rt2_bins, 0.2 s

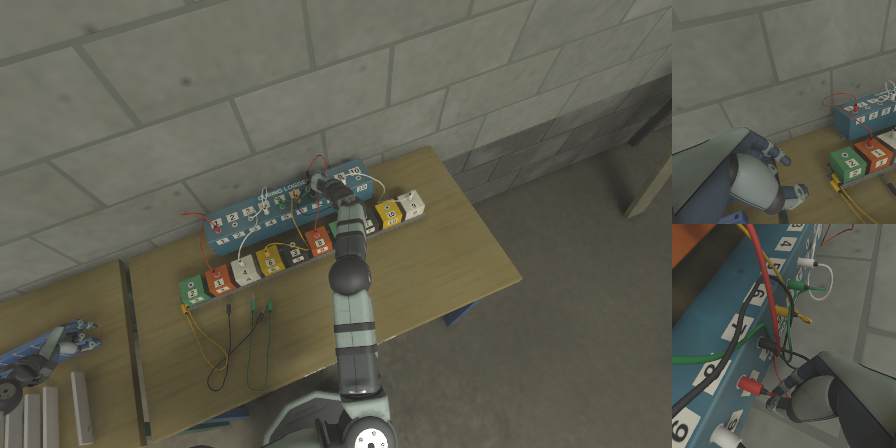R 756 -395 964, 57 -49 -66, 65 76 -1, 0, tips 12 33 105, 13 47 106, 5 37 63, -8 34 55. L 509 302 1078, 8 -57 -82, -99 -13 0, 15, tips 13 -20 104, 13 -59 105, 5 -36 62, -8 -34 56. Base. Camera 119 -223 1915, 45 -13 -89, -39 -92 -6

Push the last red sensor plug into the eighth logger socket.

0 127 129 121 128 128 128 255 128 131 128 129 126 128 128 128 128 128 128 128 128 128 128 128 128 128 206 128 128 128 128 128 128 128 128 128 128 128 128 128 128 128
